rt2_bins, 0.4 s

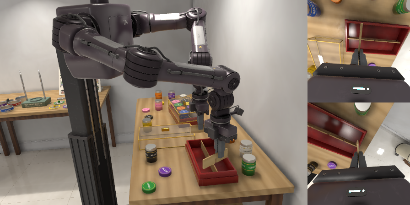R 530 -80 129, 0 0 -100, 82 -57 0, 3. L 424 96 145, 0 0 -100, 43 -90 0, 3. Base. Camera 629 -871 613, -37 87 -33, 93 37 -7

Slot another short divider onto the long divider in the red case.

0 128 129 128 128 128 128 254 128 126 111 132 119 128 254 128 128 128
